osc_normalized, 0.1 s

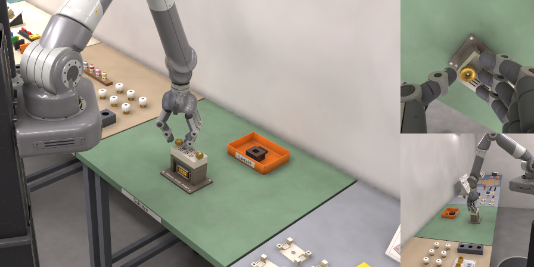R 439 254 134, 0 0 -100, 90 -43 0, 33, tips 0 -29 176, 30 26 178, 0 28 178, -30 27 178. Base. Camera 62 -1297 1123, 24 82 -52, 97 -25 4

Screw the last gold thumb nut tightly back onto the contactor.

[-0.002, -0.008, 0.000, -0.004, -0.006, 0.351, 0.57, 0.000, 0.000, 0.000, 0.000, 0.000, 0.000, 0.000, -0.007, 0.000, 0.000, 0.000, 0.000, 0.000, 0.000, 0.000]
